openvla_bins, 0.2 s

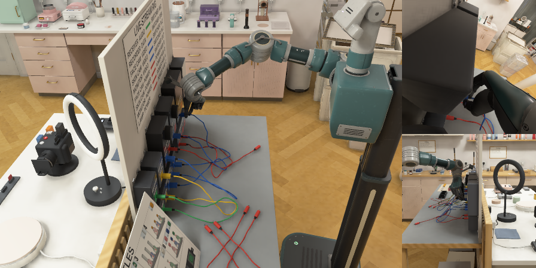R -58 -87 1489, -23 77 59, 31 -51 80, 11, tips 13 34 124, 24 61 126, 7 58 124, -10 43 56, -22 42 51. Base. Camera 972, -3 -81 -58

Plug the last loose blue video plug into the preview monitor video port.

128 128 128 128 128 128 0 128 128 128 128 128 128 128 128 128 128 128 128 128 128 128 128 128 128
